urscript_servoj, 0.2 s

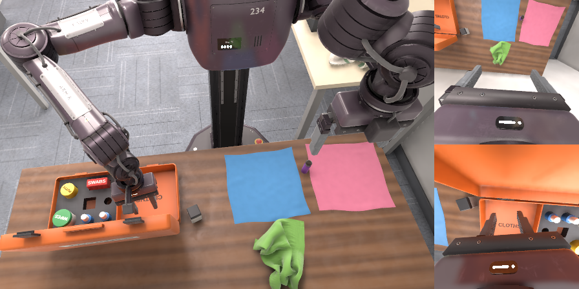R joints 102 69 -116 109 -64 -6 119, 474 -323 123, 19 5 -98, 16 -99 -2, 45. L joints 148 -2 -146 63 -85 74 126, 537 117 493, 0 0 -100, 0 100 0, 110. Torso joints 764. Base. Camera 770 -135 939, -50 5 -86, 12 99 -2
servoj([1.7786, 1.1999, -2.0321, 1.8983, -1.1106, -0.0981, 2.0777]) # right
rq_move(150) # right
servoj([2.5866, -0.0347, -2.5438, 1.1027, -1.4861, 1.2917, 2.1958]) # left
rq_move(0) # left
set_torso([0.764])
set_base([0.000, 0.000, 0.0000])

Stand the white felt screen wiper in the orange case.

servoj([1.7784, 1.1378, -2.0434, 1.9700, -1.0537, -0.1621, 2.1411]) # right
rq_move(146) # right
servoj([2.5880, -0.0391, -2.5507, 1.0995, -1.4857, 1.2992, 2.1918]) # left
set_torso([0.763])
set_base([0.000, 0.000, 0.0002])
